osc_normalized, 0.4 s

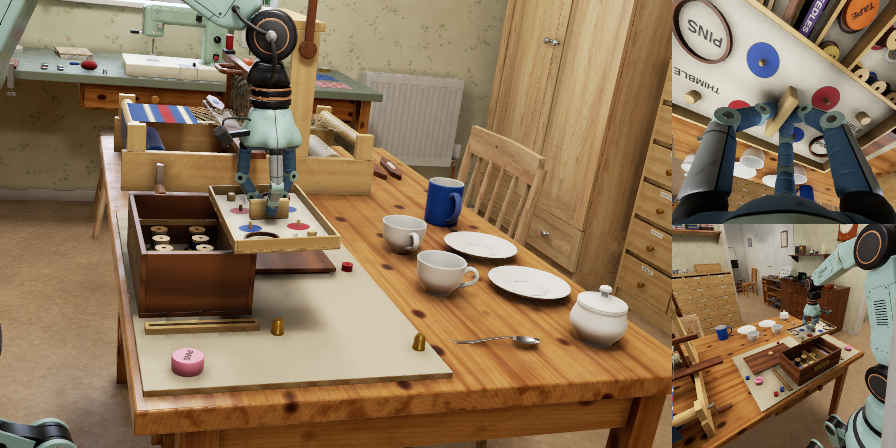R 408 -171 170, 5 -6 -100, 18 98 -5, 6, tips 0 -16 145, 5 6 142, -6 6 143. Base. Camera -51 -1200 524, 47 83 -31, 88 -45 12

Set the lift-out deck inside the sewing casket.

[-0.332, 0.430, 0.051, -0.025, -0.041, 0.021, 1.00, 0.000, 0.000, 0.000, 0.006, 0.005, 0.006, 0.000, 0.005, 0.006, 0.000, 0.000, 0.000]
